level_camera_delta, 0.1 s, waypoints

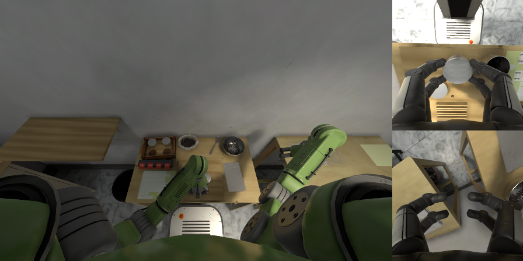R 491 667 264, 0 100 0, -90 0 43, 34, tips 18 -25 131, 18 25 131, -18 25 130, -18 -25 130. L 5 788 149, 0 98 -20, -100 0 1, 42, tips 19 29 146, 18 -29 146, -18 -29 146, -18 29 146. Base. Head 0 55. Camera 855, 0 82 57, 100 0 0

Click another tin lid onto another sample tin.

R500500500500500499499i500500500m500500500r500500500 L500505495519500499485t499479493i501532488m501531489r501468488 B500499500 E499500
